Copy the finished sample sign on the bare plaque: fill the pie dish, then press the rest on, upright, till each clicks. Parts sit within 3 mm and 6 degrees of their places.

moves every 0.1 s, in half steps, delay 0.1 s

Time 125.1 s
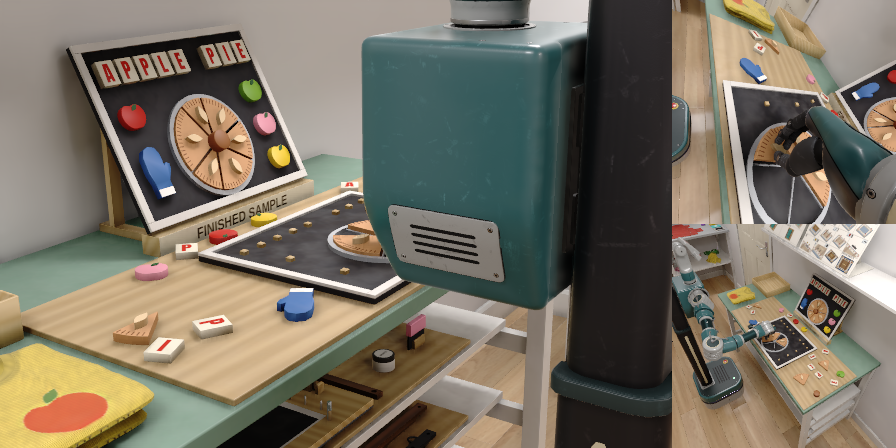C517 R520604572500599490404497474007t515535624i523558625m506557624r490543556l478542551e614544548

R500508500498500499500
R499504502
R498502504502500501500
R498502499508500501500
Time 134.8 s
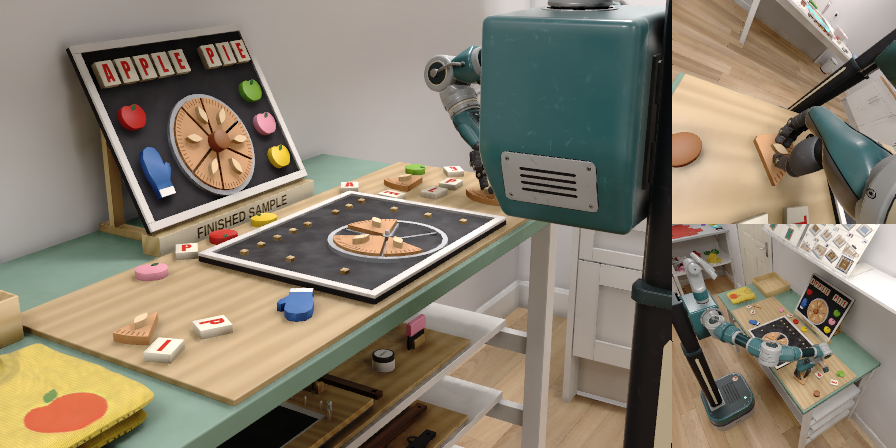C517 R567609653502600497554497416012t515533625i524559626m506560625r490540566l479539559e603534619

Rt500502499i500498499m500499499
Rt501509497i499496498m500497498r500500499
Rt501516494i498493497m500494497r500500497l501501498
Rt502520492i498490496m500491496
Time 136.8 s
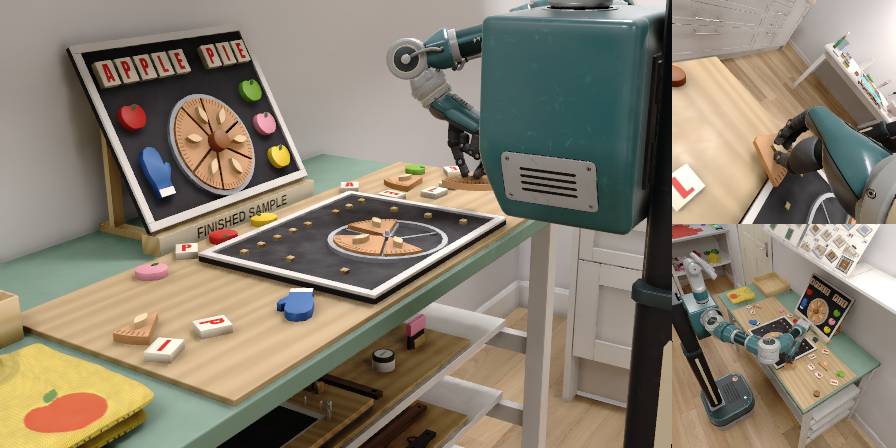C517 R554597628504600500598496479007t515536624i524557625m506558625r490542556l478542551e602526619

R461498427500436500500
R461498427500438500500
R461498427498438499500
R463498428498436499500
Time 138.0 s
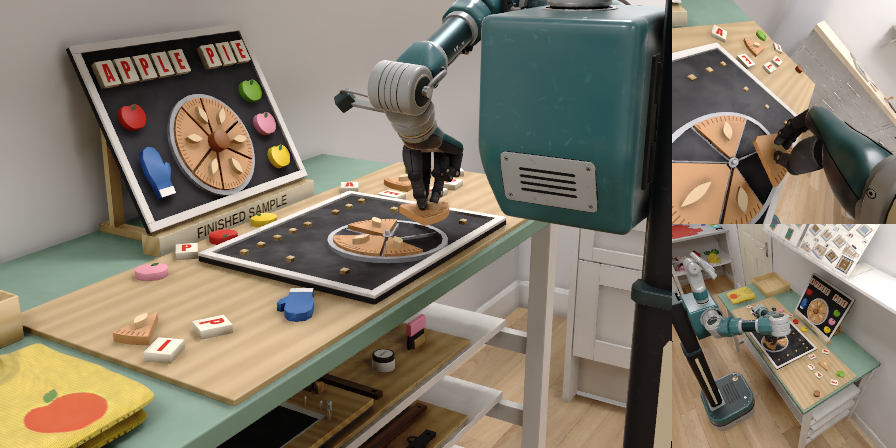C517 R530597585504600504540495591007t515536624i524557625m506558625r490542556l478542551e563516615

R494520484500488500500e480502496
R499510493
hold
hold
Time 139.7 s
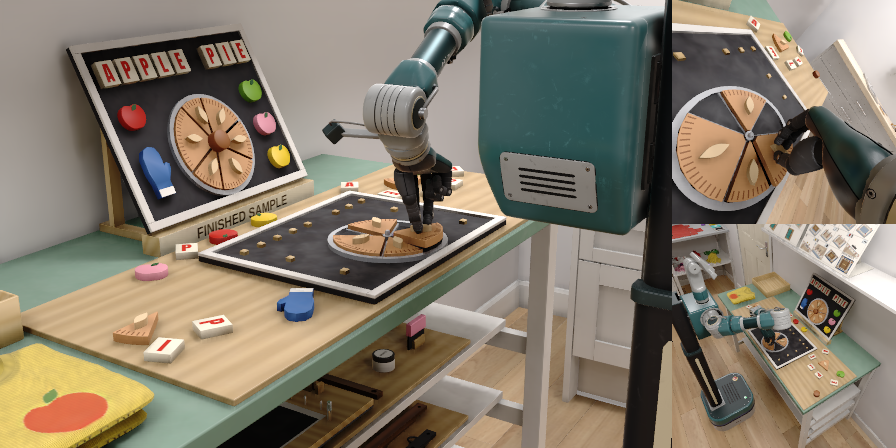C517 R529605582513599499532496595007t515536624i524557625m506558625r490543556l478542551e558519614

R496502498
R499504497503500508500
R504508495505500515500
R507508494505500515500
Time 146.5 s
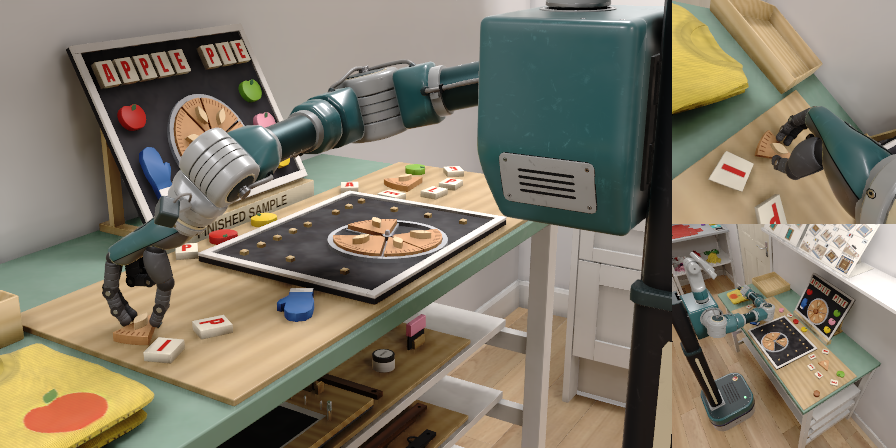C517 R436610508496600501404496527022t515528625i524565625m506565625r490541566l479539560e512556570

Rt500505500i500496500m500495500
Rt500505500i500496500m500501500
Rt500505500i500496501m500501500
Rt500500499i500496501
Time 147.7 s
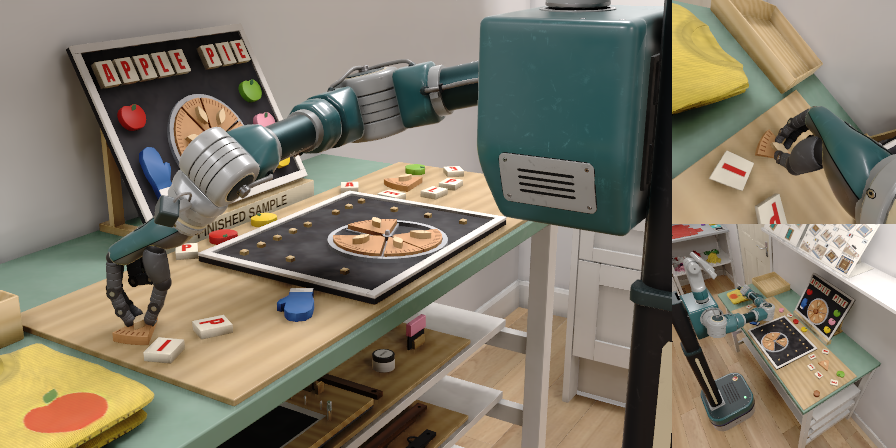C517 R437610508497600501404497527008t515537624i523560625m506559624r490541561l479540555e511556570

R504460502500502500500
R512444512500508500500t503517494i498490496r500501497l500500498
R527442529500518500500
R551454558500536500500r500501498l500501498e518488540
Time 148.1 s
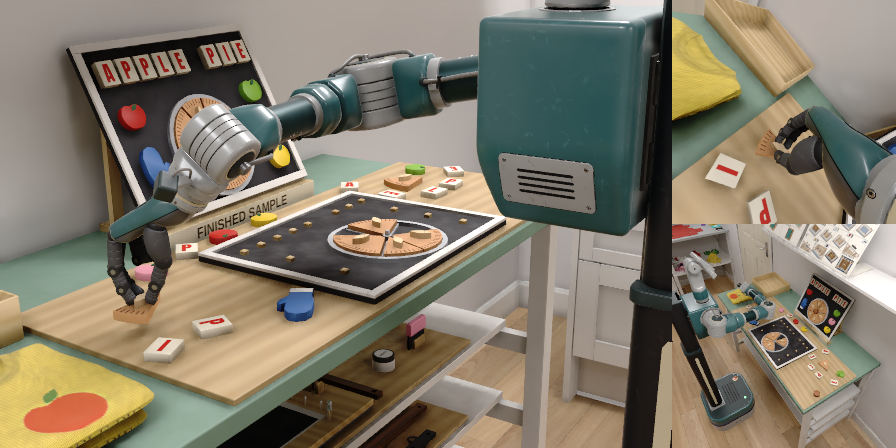C517 R438602510497600501405497531008t515537624i523560625m506559624r490541558l479540553e511552571

R575472585500552500500e530500554
R588488602501560498500e535484562
R591494603501564498500t502517494r500501499l500501499e533448561
R591498603501564498500e535432560
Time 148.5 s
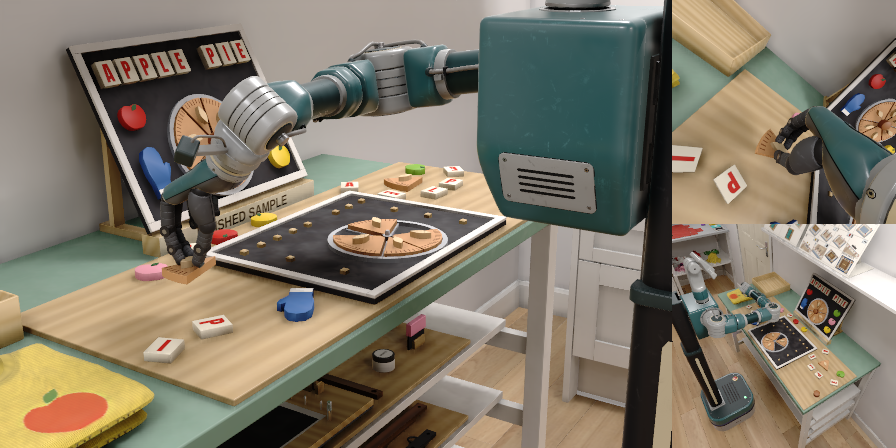C517 R455597530497600502426497567007t515537624i523560625m506559624r490542557l478541552e518546585

R591500603501564498500e538424555
R591502603501564498500
R591500603501566498500
R591502603499566497500
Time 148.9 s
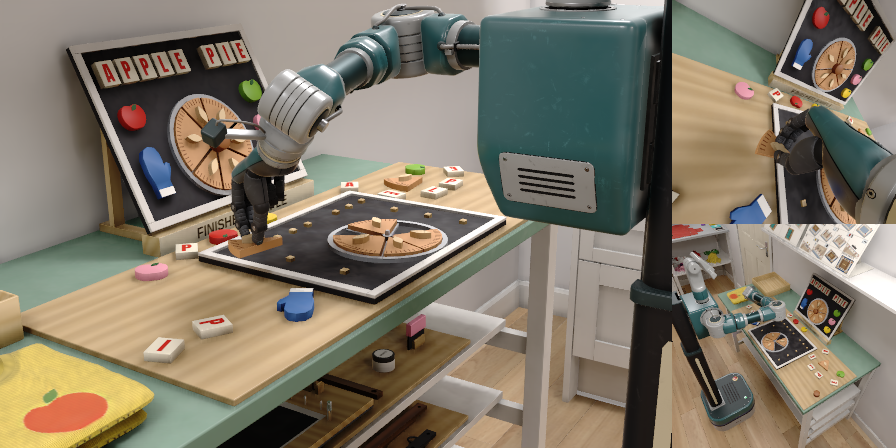C517 R473597552498600503463497593007t515537624i523560625m506559624r490542556l478541551e528538597

R589500602501564498500
R589500602501564498500
R590502601502564496500
R591504603499566497500
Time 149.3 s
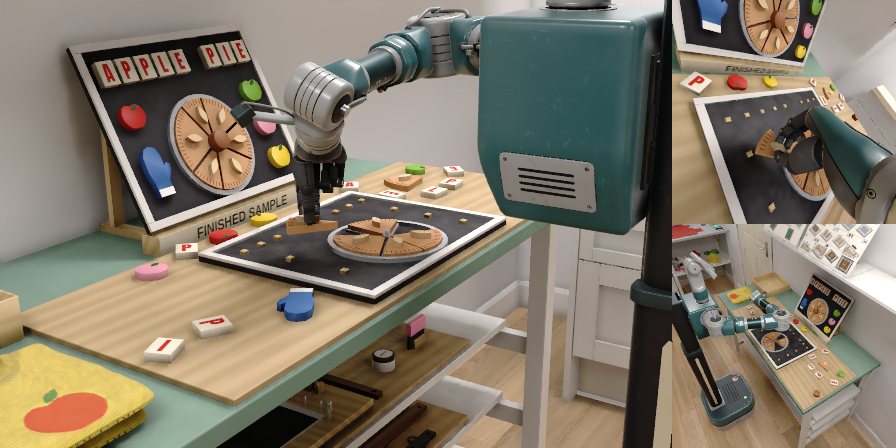C517 R491597574499600503507497600007t515537624i523560625m506559624r490542556l478541551e543539609

R585506598501562498500
R561516571501546498500
R536526539501526498500
R514524512501512498500
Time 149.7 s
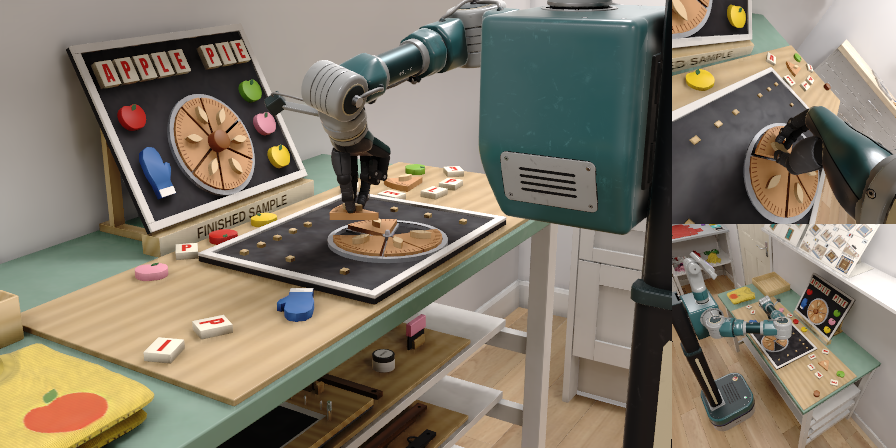C517 R504600589500600503539497592007t515537624i523560625m506559624r490542556l478541551e557537615

R506512502t501516494r499501499
R503504499
hold
hold
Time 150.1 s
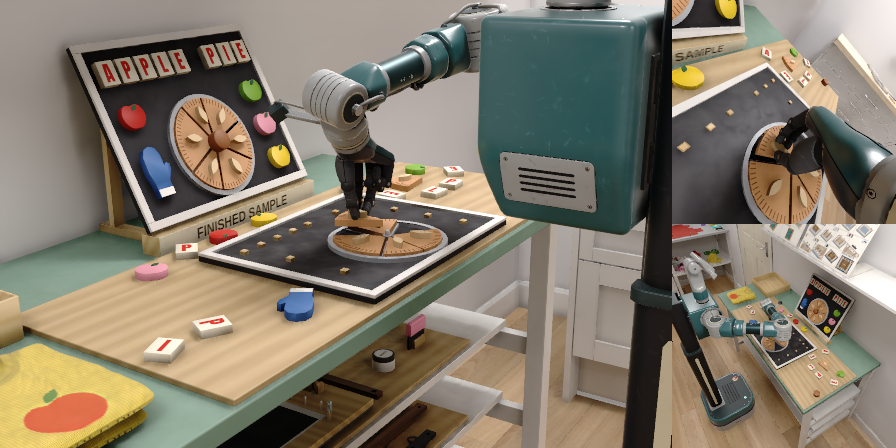C517 R505601590501600503541497591007t515537624i523560625m506559624r490543556l478542551e557538616

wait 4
R500498500
hold
hold
hold
R496504494502496510500e502486501
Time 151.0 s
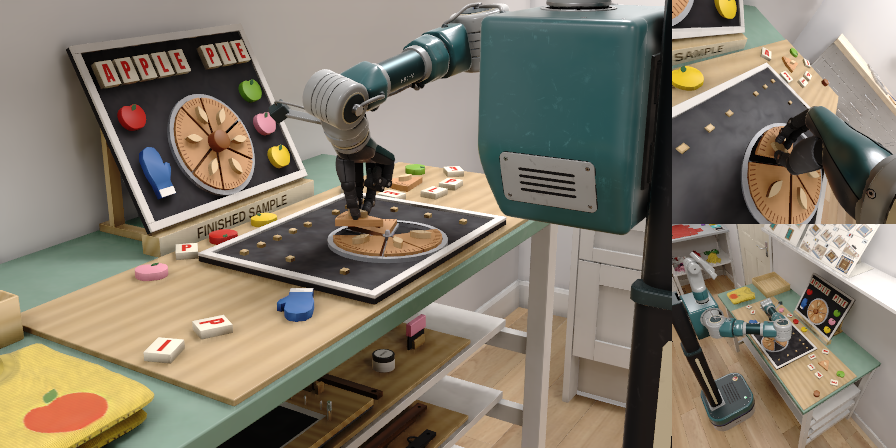C517 R505601590501600503540497591007t515537624i523560625m506559624r490543556l478542551e557538616

R492510492506494518500e502474501
R494514493506494516500e500480500
R499514493505498509500e496492498
R502512494e496494498
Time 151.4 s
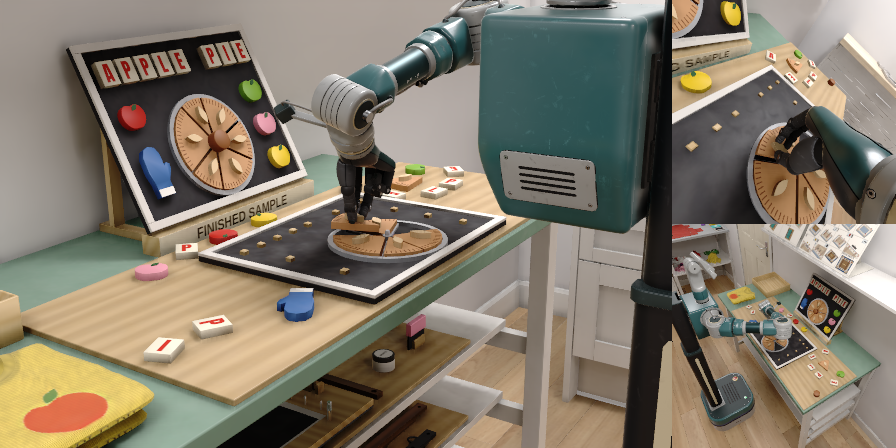C517 R504604590492599506537497593007t514537624i523560625m506559624r490543556l478542551e557535616

R503506497e496484498
R506504496e498482499
R509504495e500484500
R504504495496500494500e498486499
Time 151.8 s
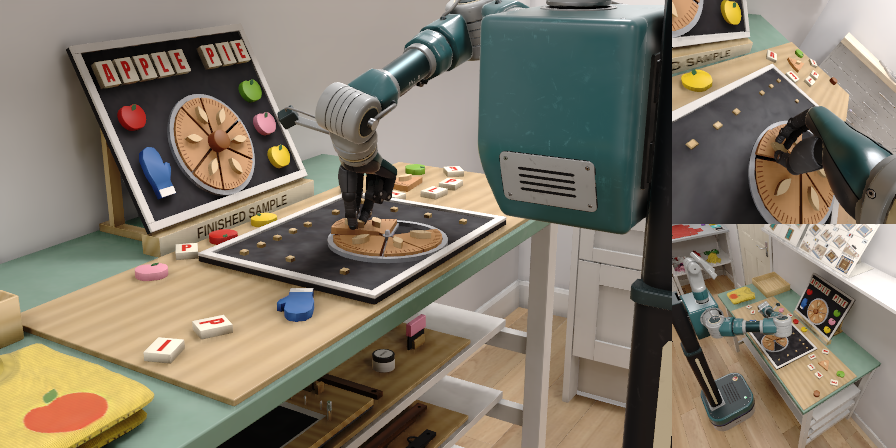C517 R504606590491599507538497593007t514537624i523560625m506559624r490543556l478542551e556532615

R499504497493500491500e490486494
R494506498496500490500
R496506500497500492500e486488492
R498504499498498495500
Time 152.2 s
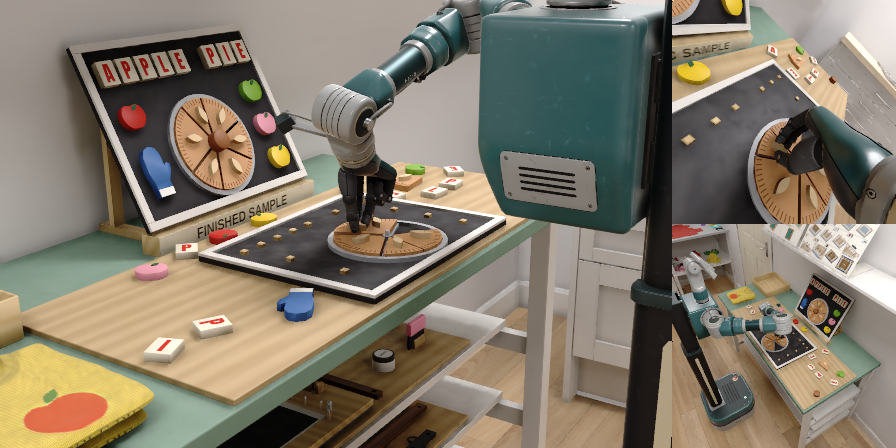C517 R504607590496600504538498593007t514537624i523560625m506559624r490543556l478542551e554530614

Re495482496
R500500496
hold
R501500498
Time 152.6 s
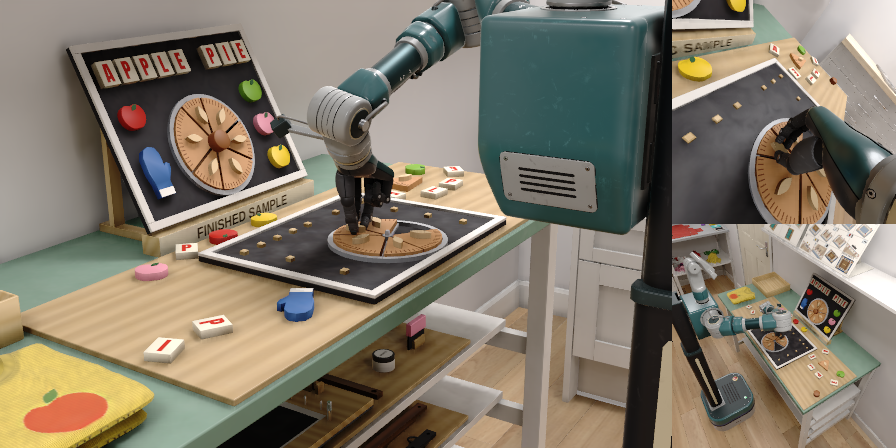C517 R504607590498600503537498593007t514537624i523560625m506559624r490543556l478542551e553527613

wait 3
R500500496
hold
hold
Rt501512496i499492497m500496498
R500498496t500504499i500497499m500498499
Rt500499500i500501500m500501500
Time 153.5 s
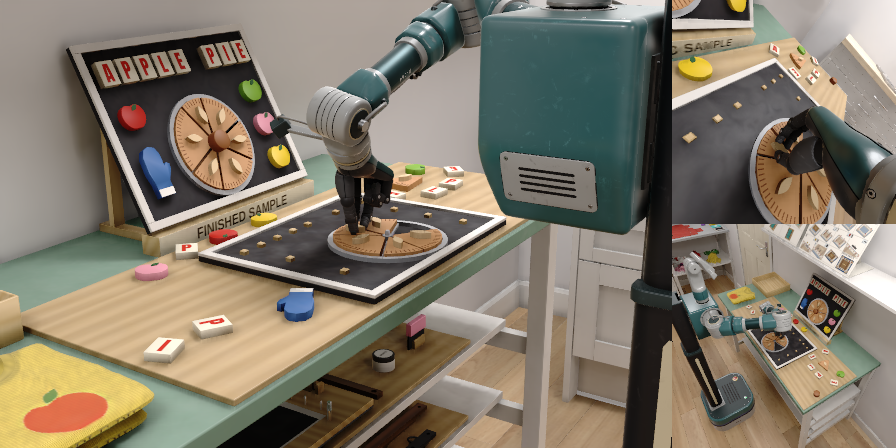C517 R504607590498600503537498593008t514537624i523560625m506559624r490543556l478542551e553527613

Rt500499500i500501500m500501500
R501500498t500498500i500502500m500502500
Rt500497500i500502500m500502500
Rt500493500i500505500m500505500r500499501l500499501
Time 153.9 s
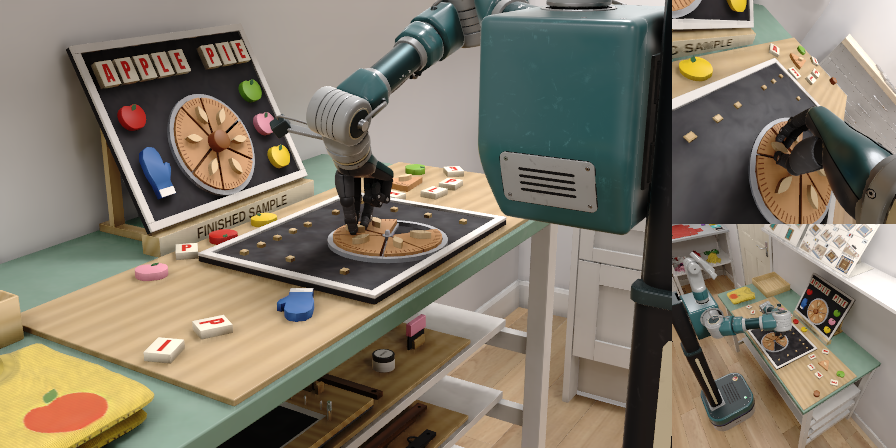C517 R504607589498600503537498593012t514535624i523563625m506561624r490543556l478542551e553527613

R501494498t501492500i500505500m500505501r500499502l500499504
R501478498t501492500i500503500m500503501r500498506l500499503
R503462503t501496500i501500500r500499504l501499505e508466497
R508464523500492500500t500499500i500499500m501500500r501497504l501499504
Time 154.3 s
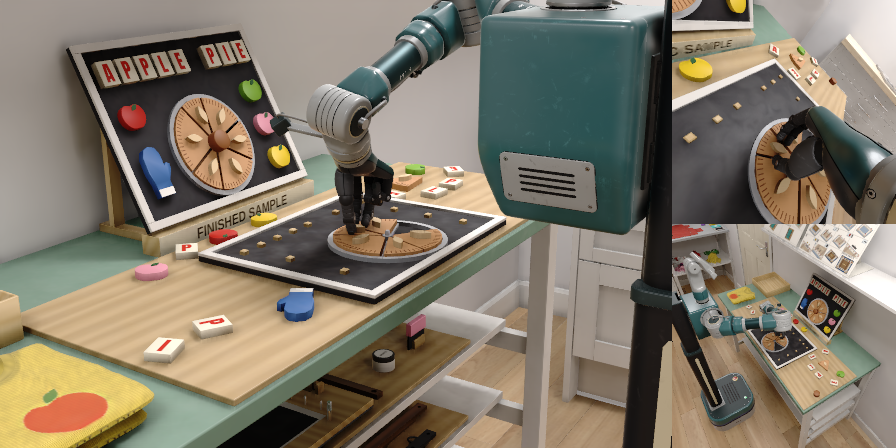C517 R504605590498600503537498593025t515527624i523567625m506566625r490541560l478540554e554524613

R516478550500482500500i500499500r500498503l501499504
R527492585500472500500t500501500r500499503
R534498610502464501500
R539498620502458501500
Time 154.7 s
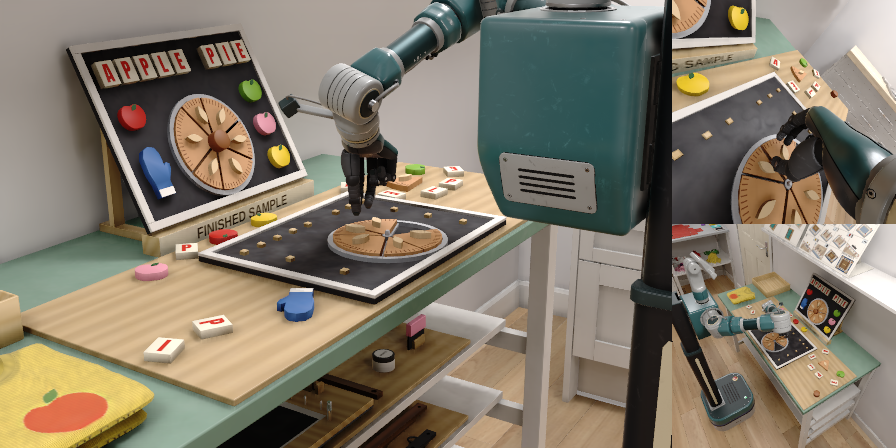C517 R508601603498600502523498597025t515527624i524566625m507566625r490539564l479539559e571521618

R539498620503456499500r500501501e641526516
R538498622503458499500e638538506
R538500622502458501500r500501501
R537500624504458502500
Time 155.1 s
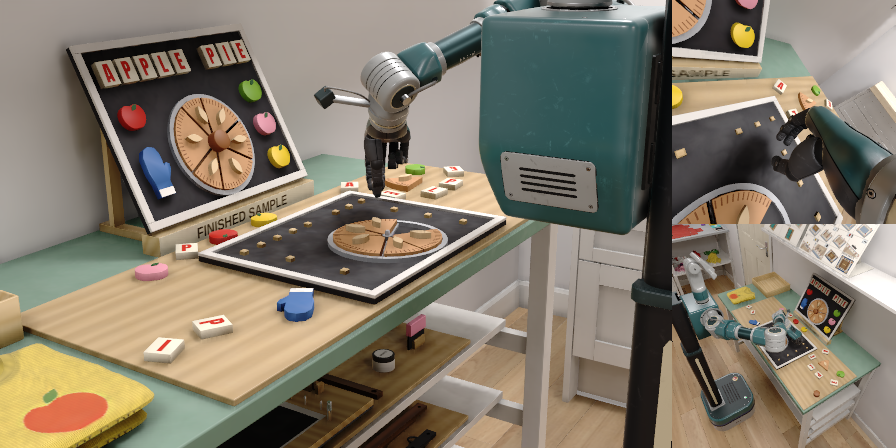C517 R516601629499600502493498600024t515527624i524566625m507566625r490540565l479539559e599526620

R537498624504458502500r500500501e596534482
R539498625502458501500
R539500625502458501500
R537498624502458501500
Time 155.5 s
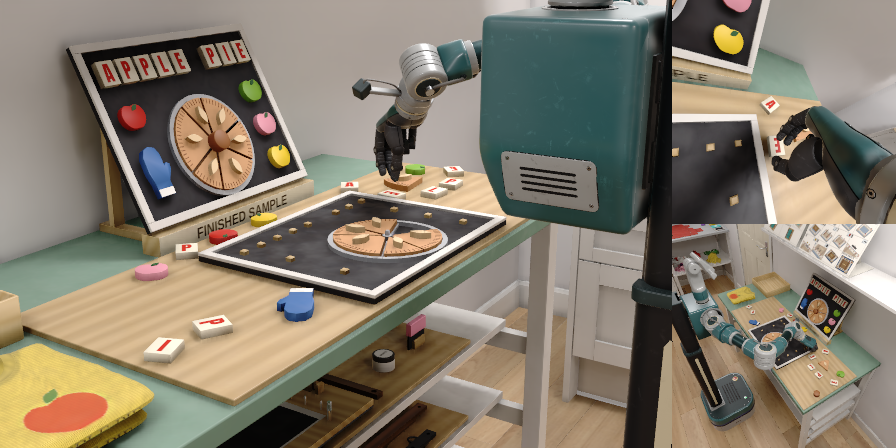C517 R522601651499600501467498595024t515527624i524566625m507566625r490540566l479539559e612531617

R536502617502460501500
R527510587504472502500
R516520550504484502500
R505516519502492501500
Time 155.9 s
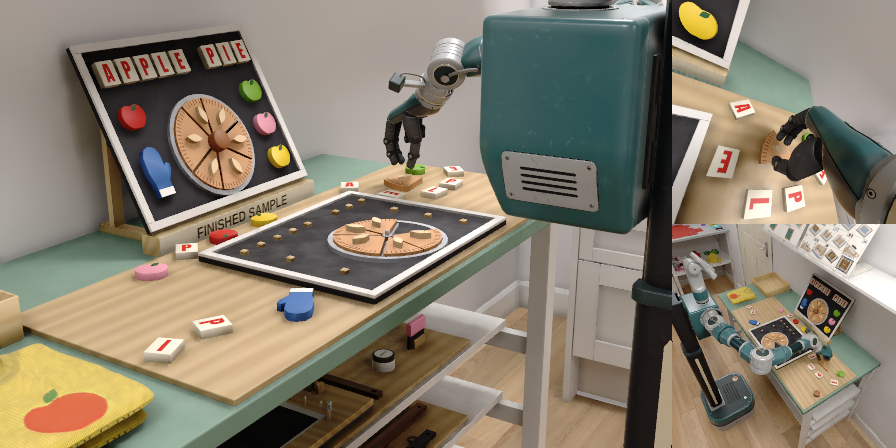C517 R529603675498600502443498582024t515527624i524566625m507566625r490540566l479539559e616533616

R502508505
R500502500
R501500498
hold
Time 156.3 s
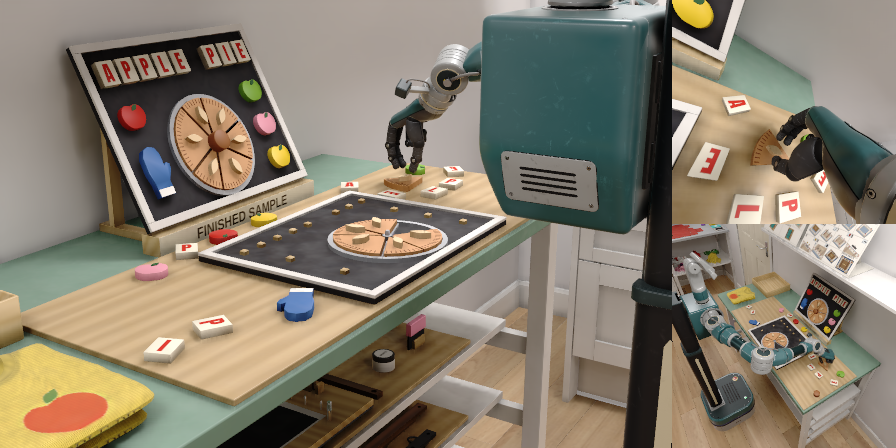C517 R530605677498600502441497581024t515527624i524566625m507566625r490540566l479539559e615533616

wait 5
R500496496
hold
hold
hold
